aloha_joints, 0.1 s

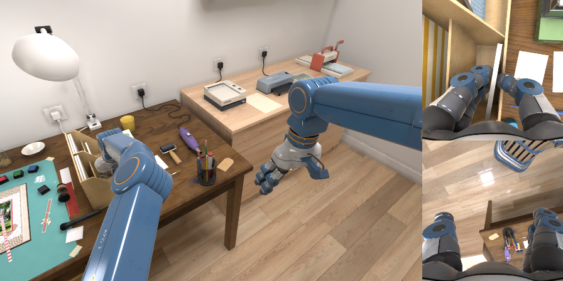R joints -12 27 8 91 -24 71 -85, 478 -100 326, 0 0 -100, -41 91 0, 115, tips 0 -72 116, 15 70 117, -15 70 117. L joints -2 80 -79 57 58 44 93, 618 516 97, 23 40 -89, 79 -61 -7, 5, tips 0 16 115, 16 -8 118, -15 -14 119. Torso joints 152. Camera 65 16 749, 77 14 -62, 19 -98 0
[-0.029, 1.392, -1.386, 0.998, 1.008, 0.766, 1.621, 0.04, 0.000, 0.016, 0.115, 0.016, -0.008, 0.118, -0.015, -0.014, 0.119, -0.205, 0.468, 0.142, 1.592, -0.421, 1.238, -1.492, 1.00, 0.000, -0.072, 0.116, 0.015, 0.070, 0.117, -0.015, 0.070, 0.117, 0.152]

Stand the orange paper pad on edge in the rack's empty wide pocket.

[-0.028, 1.393, -1.387, 0.995, 1.008, 0.766, 1.623, 0.19, 0.000, 0.023, 0.116, 0.015, -0.024, 0.117, -0.015, -0.019, 0.118, -0.205, 0.468, 0.142, 1.592, -0.421, 1.238, -1.492, 1.00, 0.000, -0.072, 0.116, 0.015, 0.070, 0.117, -0.015, 0.070, 0.117, 0.152]
